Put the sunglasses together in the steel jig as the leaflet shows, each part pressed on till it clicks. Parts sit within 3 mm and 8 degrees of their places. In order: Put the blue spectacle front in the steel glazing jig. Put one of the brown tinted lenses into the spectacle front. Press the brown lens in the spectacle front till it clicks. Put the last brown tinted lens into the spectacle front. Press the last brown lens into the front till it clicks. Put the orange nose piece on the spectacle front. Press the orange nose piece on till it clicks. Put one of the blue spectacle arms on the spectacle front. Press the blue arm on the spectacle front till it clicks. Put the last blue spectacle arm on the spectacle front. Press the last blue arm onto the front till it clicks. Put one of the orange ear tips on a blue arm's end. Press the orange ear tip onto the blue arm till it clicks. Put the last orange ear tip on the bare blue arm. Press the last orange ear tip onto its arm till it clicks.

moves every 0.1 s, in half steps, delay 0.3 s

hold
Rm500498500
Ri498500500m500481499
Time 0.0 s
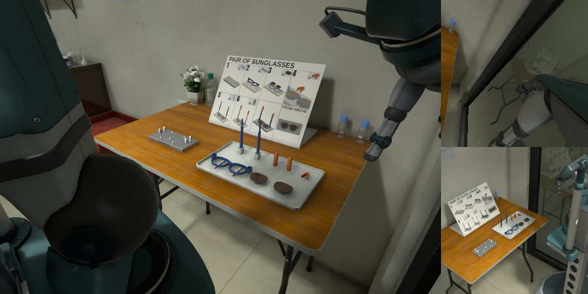C529 R562543323500600500599500515096t515488623i521606624m504606625e450466301

Ri496500500m500456485
Ri495500500m501444462
Rm502457456
Ri498500500m502481468
hold
Rm501498493
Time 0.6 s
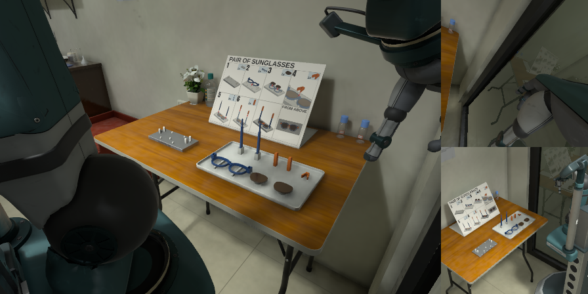C529 R562543323500600500599500515077t515488623i517605624m505554601e450466301

Rt500501500i499499500m500500495
R498502514500496500500t500511501i499489501
R495504538500488500500t500514501
R492506566500480500500t500515501i500485501
R487510588500474500500t500513500i500487500
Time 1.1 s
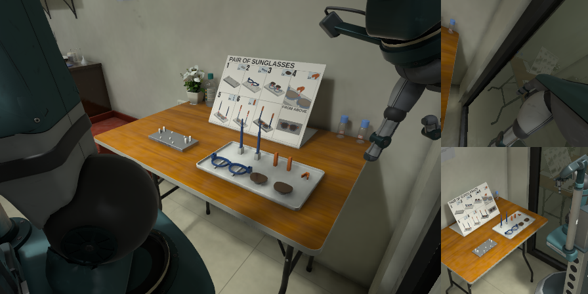C529 R562543324500600500599500516067t515491624i515602625m506544575e450466301

R481512601500472500500t500506501i500493501m500500499
R475510605502470500500t501520499i502480499m500500497
R469510605502470500500t500507500i501493500m500500499
R463512605502472500500t501519497i502482497m500500498
R457512605502472500500t499493500i499509500m500500502
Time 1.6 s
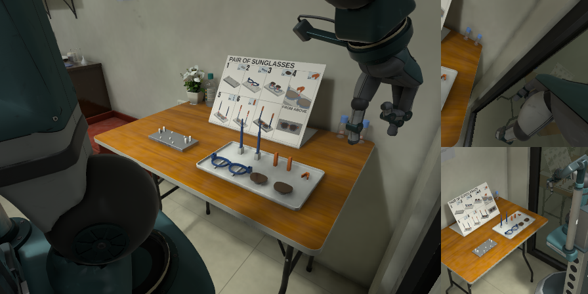C529 R558546343500600499593500536042t515508625i515585626m506544574e454465300

R451510602502470500500
R445510598502472500500
R439510596502472500500t500495500
R435510592502472500500
R429510588502472500500
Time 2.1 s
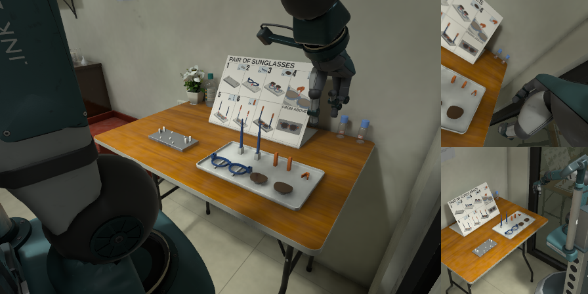C529 R548548368500600499580500560034t515513624i516581625m506544574e460464299

R425510586502472500500
R421510582502472502500
R416510575502474502500
R412510571502474502500
R408510567502472500500
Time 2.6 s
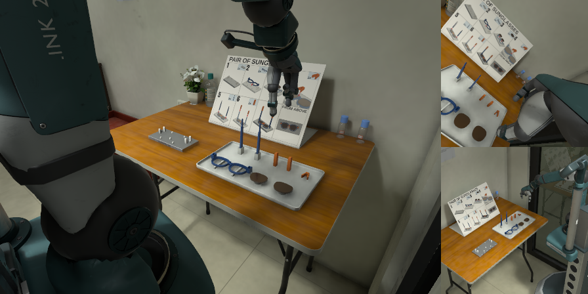C529 R532551391501600500562500579038t515511624i515583625m506544574e465464302

R408510563502472500500
R404510559502474502500
R400510553500474502500
R396510547502474502500
R395510543502474502500
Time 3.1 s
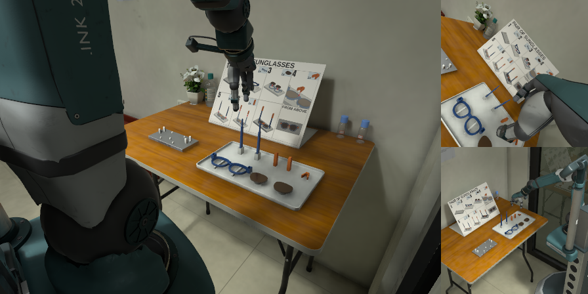C529 R510554408501600500540499592038t515511624i515583625m506544574e468464306

R393510537502474502500
R393510533500474502500
R391508527500474502500
R389508522502474502500
R389508516502474502500
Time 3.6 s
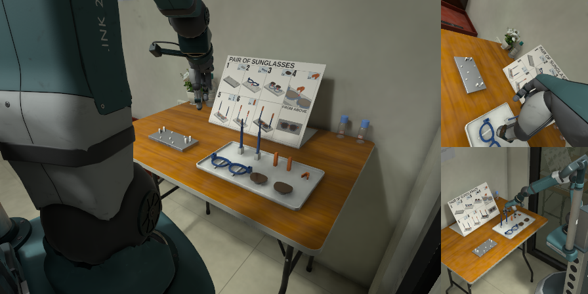C529 R484557419501600501517499599038t515511624i515583625m506544574e469464311

R388510510500476502500
R388510504500476502500
R388510500502476502500
R388508494502474502500
R388508490500474502500
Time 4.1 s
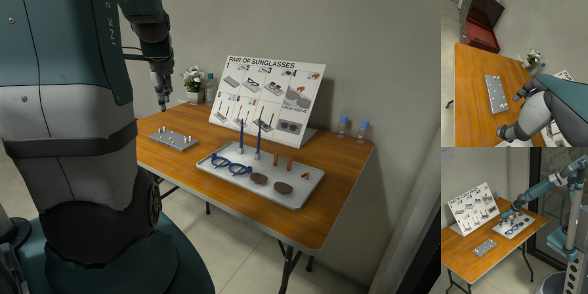C529 R453559424500600500491500600038t515511624i515583625m506544574e466465317

R388508484500476502500
R389510478500476502500
R391508474500476502500
R393508471500476502500
R395508465500476502500
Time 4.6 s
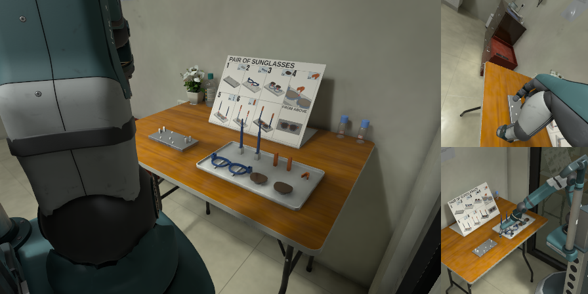C529 R428561421500600501471499596038t515511624i515583625m506544574e463466320

R395508459500476502500
R397508455500476502500
R400510451500478502500
R402510447500478502500
R406508445500478502500
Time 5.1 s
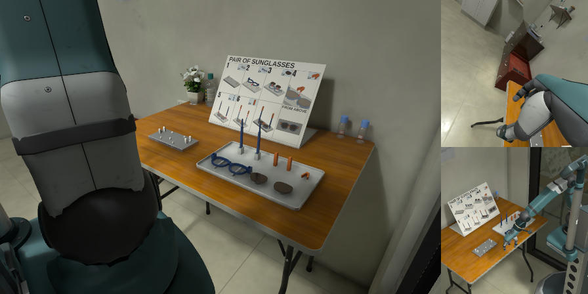C529 R401564413500600501450499587038t515511624i515583625m506544574e457467323

R418506449500480502500
R433506458500484502500
R457504473500490502500
hold
R494500494
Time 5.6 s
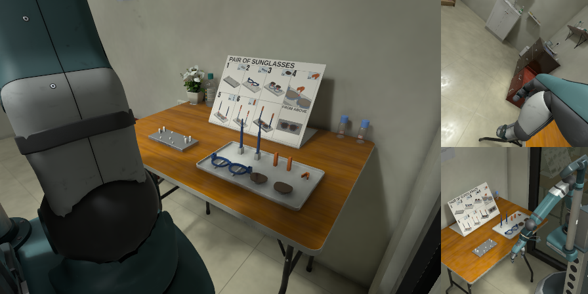C529 R379566401499600501434499575038t515511624i515583625m506544574e451468324

hold
hold
hold
hold
B500500496
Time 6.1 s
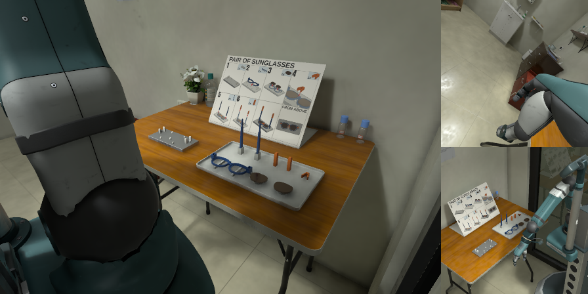C529 R375566398499600501432498573038t515511624i515583625m506544574e449468324

B500500489
B499500481
B499500473
R502498500 B499500466
B498500460
B498500454
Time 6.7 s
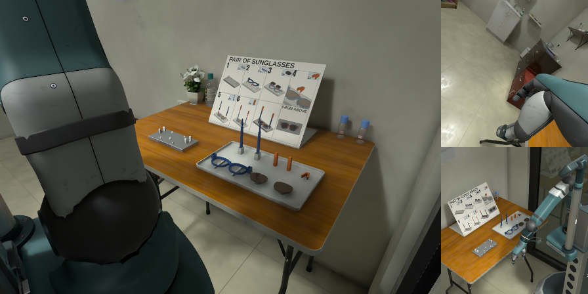C529 R380566402499600501436498577038t515511624i515583625m506544574e450468324

B498500447
B498500441
R502500502 B498500436
B498500432
B497500428
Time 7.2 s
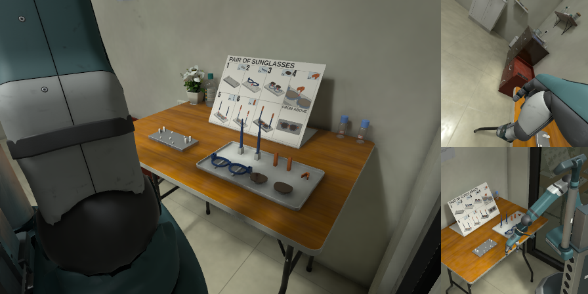C529 R398566412499600502449498586038t515511624i515583625m506544574e454468324

R500500498500500500500 B497500424
R500500498 B497500421
R502500500 B497500419
B497500417
B497500417
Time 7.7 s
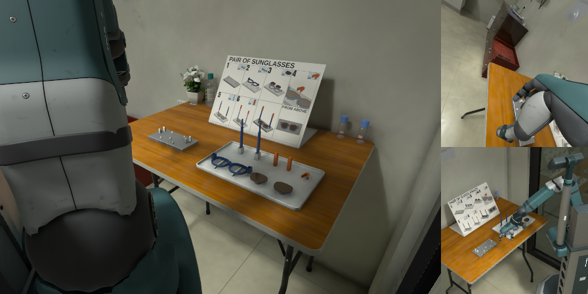C529 R431566423500600502474498597038t515511624i515583625m506544574e461468322

B497500416
B497500416
B497500417
B496500420
B497500422
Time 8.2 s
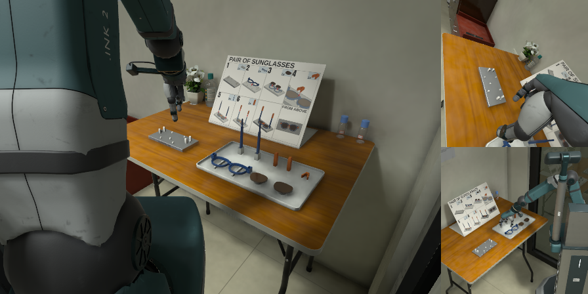C529 R471566423500600502505498600038t515511624i515583625m506544574e468468319

B497500424
B497500428
B497500433
B498500438
B498500443
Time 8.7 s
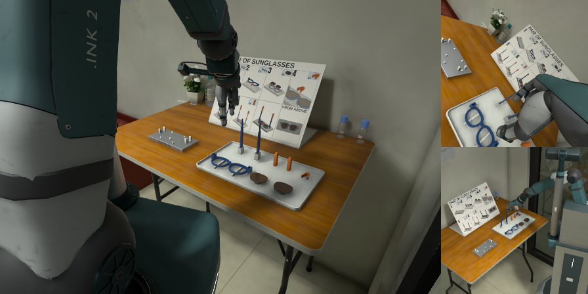C529 R507566412501600502535498594038t515511624i515583625m506544574e473468313

R500500500 B498500448
B498500455
B498500461
B499500468
B499500476
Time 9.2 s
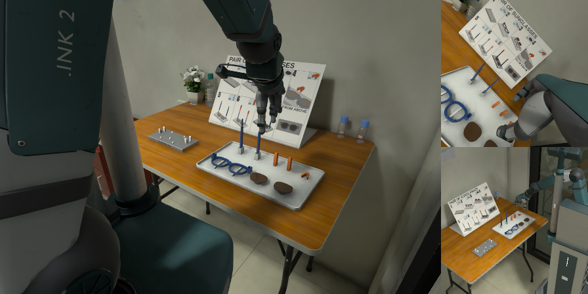C529 R532566397501600501556498583038t515511624i515583625m506544574e477468307

R500500500 B499500483
R498500502 B500500490
B498500497
B488500501
B473500501
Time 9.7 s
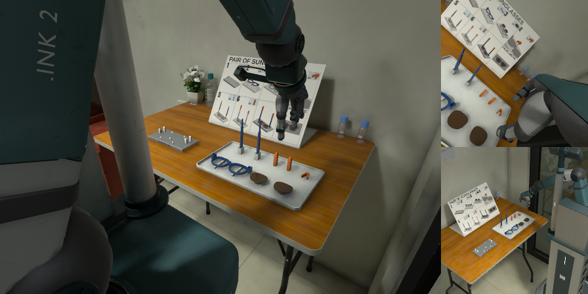C529 R540566390501600501562498578038t515511624i515583625m506544574e477468305

B459500500
B450500500
B445500500
B444500500
B448500500
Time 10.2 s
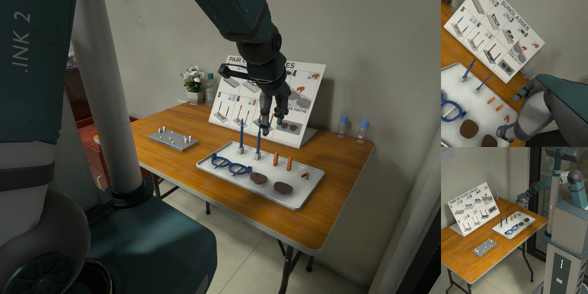C529 R529566398501600502562498578038t515511624i515583625m506544574e469468312

B458500500
B471500500
B486500500
hold
hold
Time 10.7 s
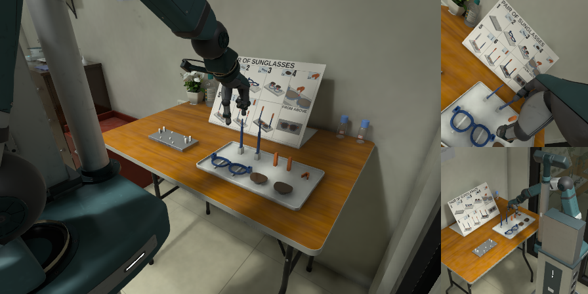C529 R508566415501600501562498578038t515511624i515583625m506544574e447468329

hold
hold
hold
hold
R501506482
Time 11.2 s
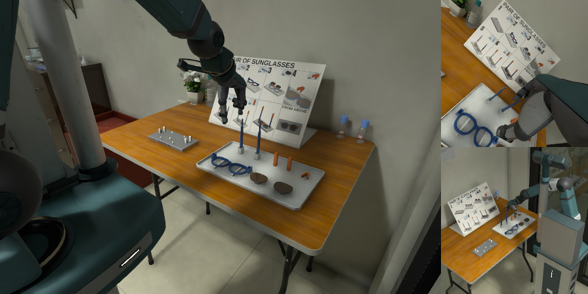C529 R507566416501600501562498578038t515511624i515583625m506544574e445468331

R501516466498502498500
R501544474
R502574490
R502596498
R500600500
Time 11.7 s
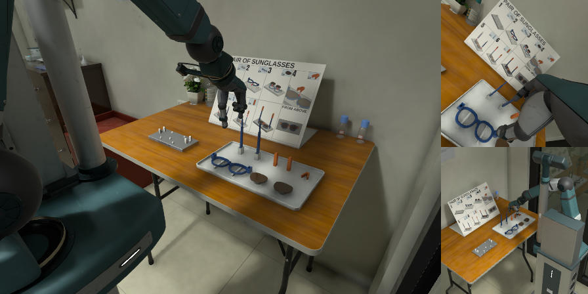C529 R507569412502600501563498578038t515511624i515583625m506544574e444468330

R500586500
R500564500
R500534498
hold
hold
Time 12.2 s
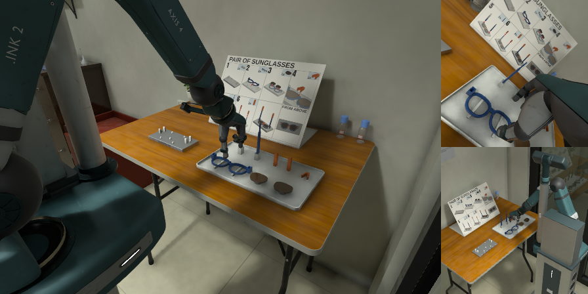C529 R507593411502600500563499578038t515510624i515583625m506544574e453474341

hold
R500512500
R502528498
R502536498
R500534500
R498528500
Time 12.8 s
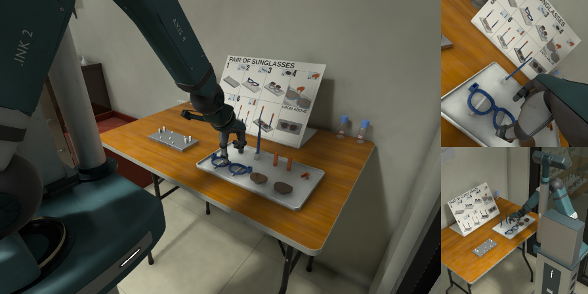C529 R507596411502600501563498578038t515510624i515583625m506544574e456476344

R500522500
hold
hold
hold
Rt500506500i500495500
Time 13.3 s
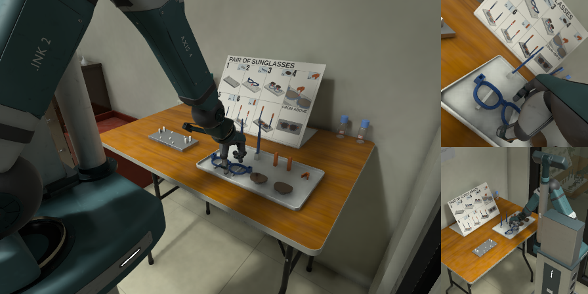C529 R507605411502600500563498578038t515510624i515583625m506544574e460480348

hold
Rt500506500i500495500
Rt500504500i500495500
Rt500503500i500495500
Rt500503500i500495500
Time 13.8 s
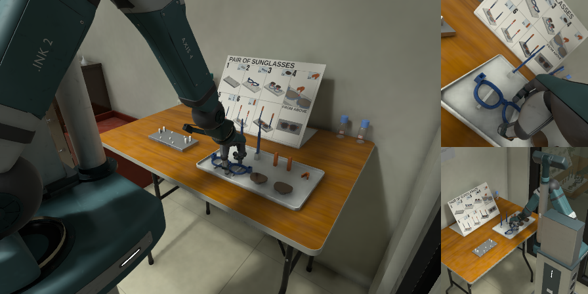C529 R507605411502600501563498578032t515515624i515579625m506544574e460480348

Rt500500499i500499500
Rt500504499i500496499m500500499
Rt501508499i501492499m500500497
Rt501510499i501490498
Rm500500497
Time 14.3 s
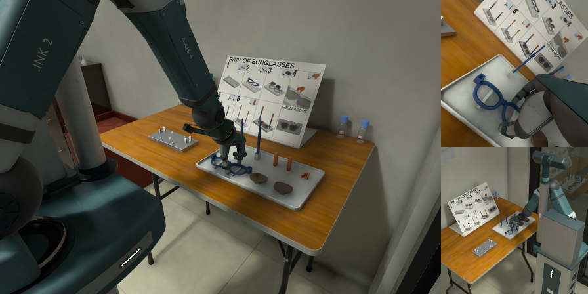C529 R507605411502600501563498578028t515517624i515576626m506544574e460480348

Rt501510499i501490499m500500497
Rm500500497
Rt500511499m500500497
Rm500500497
R500502500t500505499i500495499m500500499
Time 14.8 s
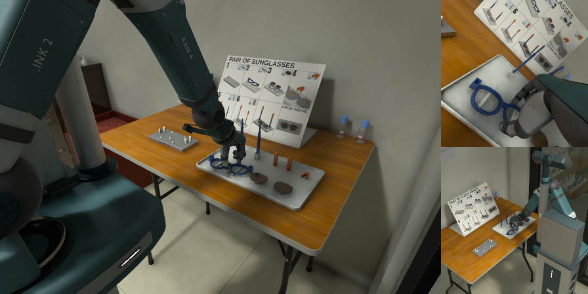C529 R507605411502600501563498578024t515520624i516573625m506544570e460480348

Rt500499500i500499500m500500502
Rt500497500i500502500
Rt500496500i500504500
Rt500491500i500510500m500500502
Rm500500503
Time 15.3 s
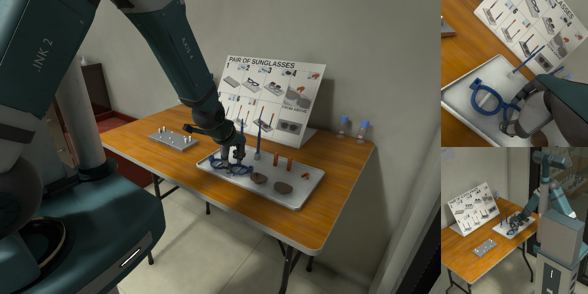C529 R507605411502600501563498578025t515519624i516574626m506544568e460480348

Rt500495500m500500503
Rm500500503
hold
hold
R500486500
R500464500
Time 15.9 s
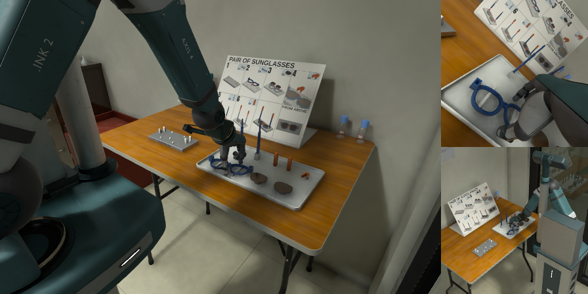C529 R507605411502600501563498578038t515510624i516584626m506544573e460480348

R490454506
R474462515500494502500
R453476533500488502500
R430488548502484500500
R424496550502482502500
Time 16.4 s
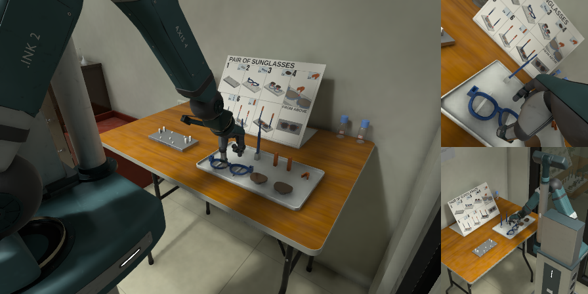C529 R506598412502600501562498578039t515510624i516584626m506544574e457477345

R437498542500484502500
R457498531500490502500
R478498515
hold
hold
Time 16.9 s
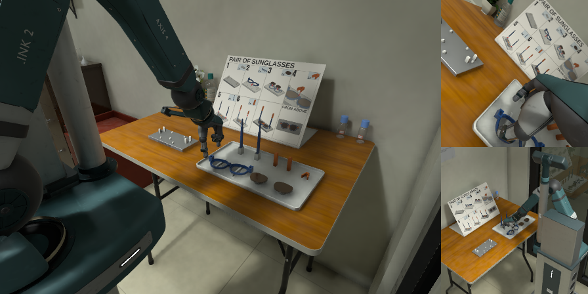C529 R490596423501600501551499586039t515510624i516584626m506544574e450475347

hold
B504500500
B516500500
B529500500
B533500500
B526500500
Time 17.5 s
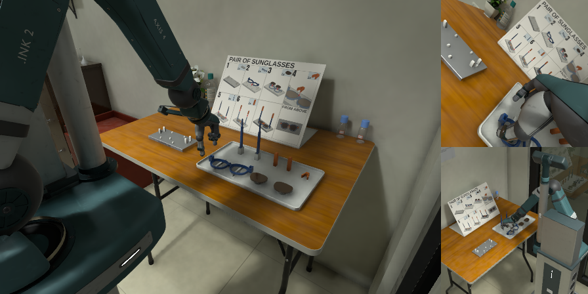C529 R489596424500600501550499587039t515510624i516584626m506544574e450475347

hold
hold
hold
hold
R502500498
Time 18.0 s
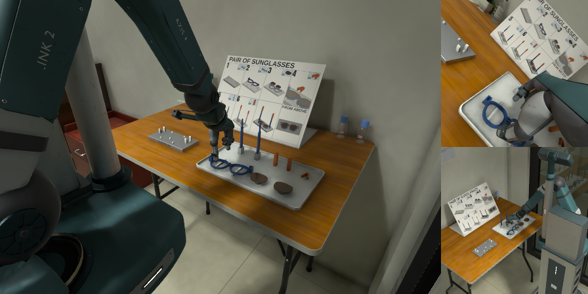C529 R499596415500600502550499587039t515510624i516584626m506544574e460475339

hold
hold
R500502500
R500512498
R502526498500498498500
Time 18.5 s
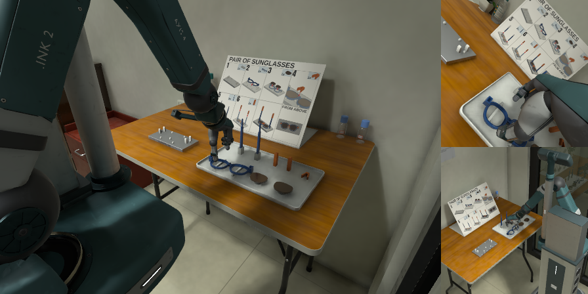C529 R499596416500600501550499587039t515510624i516584626m506544574e460475339

R502534498
R502536500
R500530500
R500522500
R500512498
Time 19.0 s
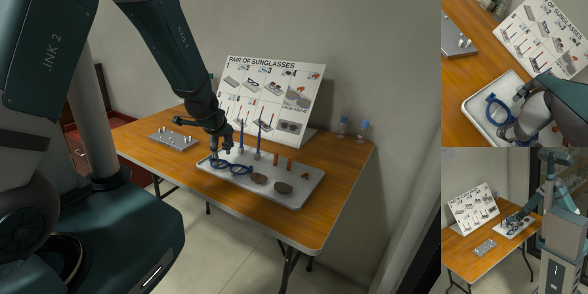C529 R499600416501600501549498587039t515510624i516584626m506544574e461478342

hold
hold
Rt500505500i500496500
hold
Rt500505500i499496500
Rt500504500i499495500
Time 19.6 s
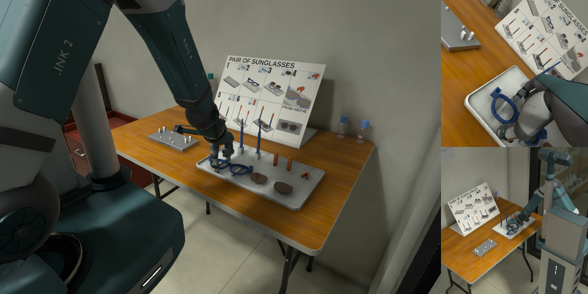C529 R499606415501600501549498587038t515511624i516584626m506544574e463480346

Rt500503500i500495500
Rt500503500i500494500
Rt500504500i500493500
Rt500502499i500496499
Rt501507499i501493499m500500498
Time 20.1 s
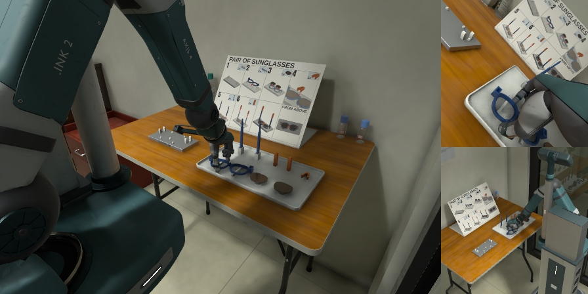C529 R499606415501600501549498587029t515517624i515577626m506544574e463480346

Rt501511498i502490498m500500497
Rm500500497
Rt501512499i501489498m500500497
Rm500500497
Rm500500497
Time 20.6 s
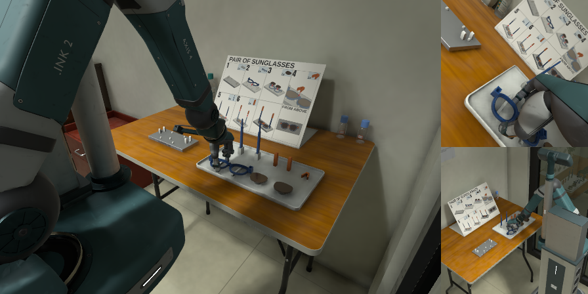C529 R499606415501600501549498587027t515517624i515574626m506544572e463480346

Ri500493499m500500497
Ri500497500m500500497
R502500498m500500497
R504500496t499499501i499501501
R504500496i499500501m500500501
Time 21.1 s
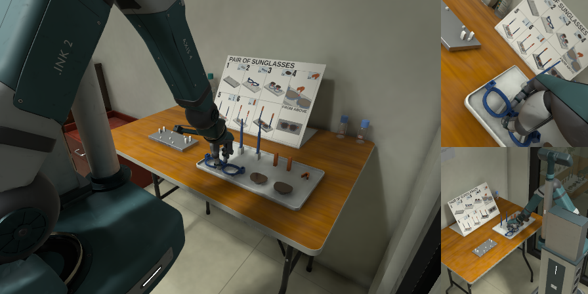C529 R499606415501600501549498587011t516528623i516564624m506544567e463480346

R502500498500500500500t499500500m500500502
Rt500502500i500497500
Rt500504499i501496499m500500502
Rt500504499i501496499m500500501
Rt500504499i500496499
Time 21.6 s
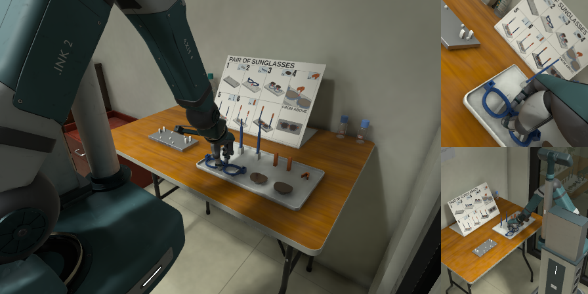C529 R500606415501600501550498587011t515528624i515564625m506544566e464480345

Rt500502500i500498500
hold
Rt500502500
Rt500503500i500497500
Ri500497499
